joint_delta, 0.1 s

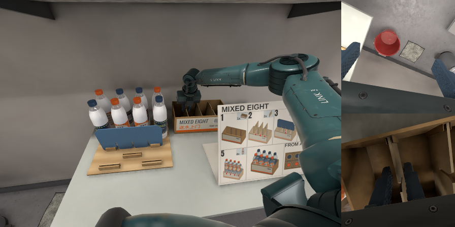R joints 101 42 -119 76 -89 62 52, 599 -311 97, 25 -7 -97, -29 -96 0, 19. L joints 30 116 -6 121 123 -100 26, 272 396 329, 0 0 -100, 0 100 0, 110. Torso joints 395. Base. Head -21 39. Camera 109 -31 514, 73 -28 -63, -36 -93 0

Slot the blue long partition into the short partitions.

R509502503503503509498503 B500500500
